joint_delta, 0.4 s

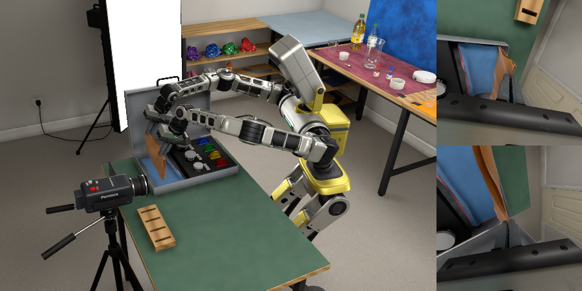R joints 105 16 -105 50 -89 70 -68, 681 -161 185, 45 -4 -89, 87 23 43, 4. L joints 111 4 -114 56 -79 65 155, 634 13 185, 45 -5 -89, 87 23 43, 3. Torso joints 314. Base. Camera 684 1430 1130, -16 -83 -54, -98 17 3

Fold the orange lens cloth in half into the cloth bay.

R483494505446495468447503 L482451495431489494501503 B500500500
